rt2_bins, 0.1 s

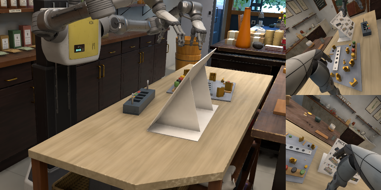R 591 100 1109, 0 0 -100, 100 0 0, 104, tips 9 -10 133, 25 112 135, 7 113 135, -11 113 131. L 524 498 1038, -6 -5 -100, -83 56 2, 73, tips 9 10 133, 17 -112 134, 6 -47 81, -11 -43 71. Base. Camera 1367 -1226 1337, -54 78 -31, 81 58 4

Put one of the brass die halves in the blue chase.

0 128 128 128 128 128 128 0 128 128 128 128 128 128 128 128 128 128 128 128 137 127 124 130 128 121 74 128 128 128 128 128 128 128 128 128 128 128 128 128 128 128
